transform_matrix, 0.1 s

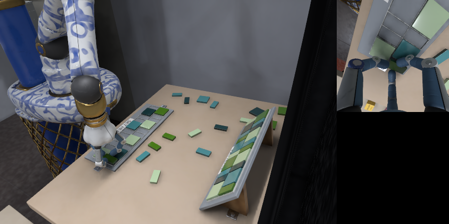R 372 -152 23, -10 2 -99, 99 1 -10, 20, tips 0 -17 131, 18 7 133, -16 7 133. Base. Camera 865 -470 523, -50 67 -55, 84 53 -12
matrix: -0.012 0.995 -0.101 0.372 1.000 0.013 0.016 -0.152 0.018 -0.100 -0.995 0.023; gripper: 0.020; thumb: 0.000 -0.017 0.131; index: 0.018 0.007 0.133; middle: -0.016 0.007 0.133
base: 0.000 0.000 0.000

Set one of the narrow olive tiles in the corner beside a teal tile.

matrix: -0.012 0.995 -0.102 0.373 1.000 0.014 0.020 -0.151 0.021 -0.102 -0.995 0.018; gripper: 0.005; thumb: 0.000 -0.016 0.130; index: 0.010 0.006 0.129; middle: -0.008 0.005 0.129
